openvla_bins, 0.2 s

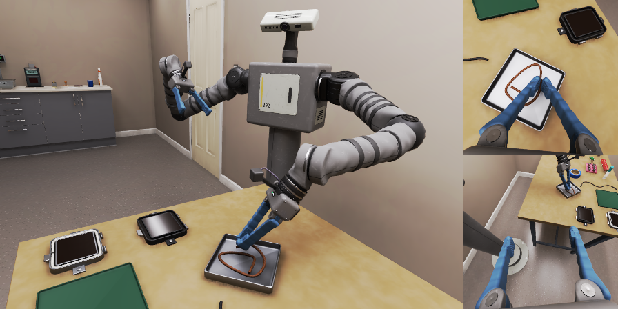R -142 -173 1093, 47 81 -35, -65 5 -76, 124. L 28 209 667, -61 75 23, -2 -31 95, 3. Camera 445, 3 -95 -31

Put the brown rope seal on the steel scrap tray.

128 128 128 128 128 128 255 125 131 129 128 129 128 0
